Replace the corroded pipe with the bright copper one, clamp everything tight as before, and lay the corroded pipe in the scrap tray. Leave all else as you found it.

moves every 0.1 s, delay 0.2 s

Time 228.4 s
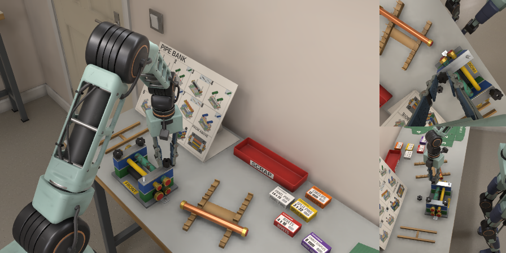C539 R484713472501600500409501458029e470586407

R500501500500443501500
R500501500500442501500
R500501500500443501500
R500501500500444500500
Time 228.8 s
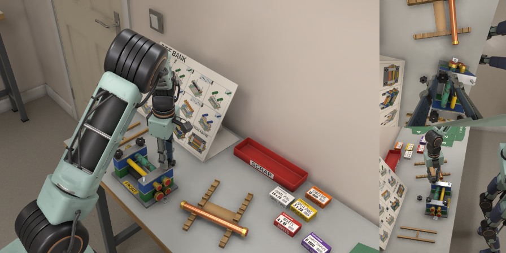C539 R484713472500600501474501403029e478588403

R500501500500444500500
R500501500500443500500
R500501500500442500500
R500501500500443500500
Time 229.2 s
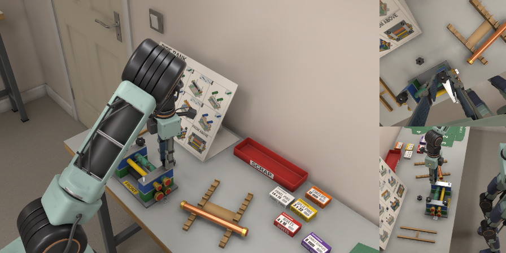C539 R484713472500600500556500417029e486592401

R500501500500447500500
R500501500500466500500
hold
hold
